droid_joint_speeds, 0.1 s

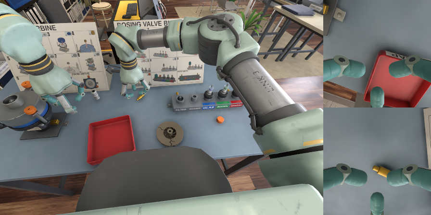R joints 100 -2 -107 70 -102 92 -93, 533 69 49, 0 0 -100, 70 -72 0, 28, tips 0 -22 133, 19 11 133, -19 11 133. L joints 120 54 -112 120 -105 101 -2, 413 268 135, 0 0 -100, 85 -53 0, 33, tips 0 25 133, 22 -12 132, -21 -12 132. Torso joints 301. Base. Head -6 52. Camera 101 -5 489, 61 -6 -79, -10 -99 0

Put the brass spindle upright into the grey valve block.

[-0.11, 0.02, -0.05, 0.06, -0.05, -0.12, -0.04, 0.80, 0.000, 0.000, 0.000, 0.000, 0.000, 0.000, 0.000, 0.000, 0.000, 0.00, 0.00, 0.00, 0.00, 0.00, 0.00, 0.00, 0.77, 0.000, 0.000, 0.000, 0.000, 0.000, 0.000, 0.000, 0.000, 0.000, 0.000, 0.000, 0.000, 0.00, 0.00, 0.00]
